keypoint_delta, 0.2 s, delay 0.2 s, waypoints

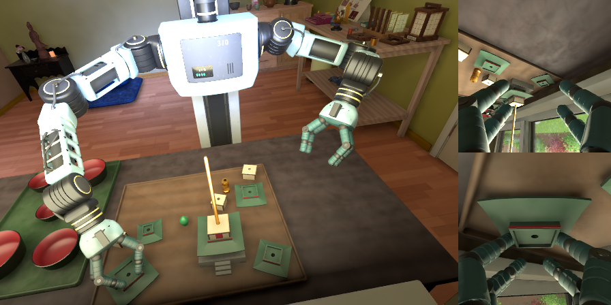R -268 525 253, 45 79 -42, 68 0 74, 46, tips 18 -31 130, 19 32 131, -19 19 128, -19 -19 128. L 199 398 477, -45 79 -42, 68 0 -73, 62, tips 18 39 131, 19 -40 131, -19 -39 131, -19 38 131. Base. Camera 567, -5 62 79, 100 8 0

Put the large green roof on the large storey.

R514427505509499511490499489t500510498i500485497m500498500r500502500 L501500500495500504501499497i500500500m500499500r500500500 B500500500
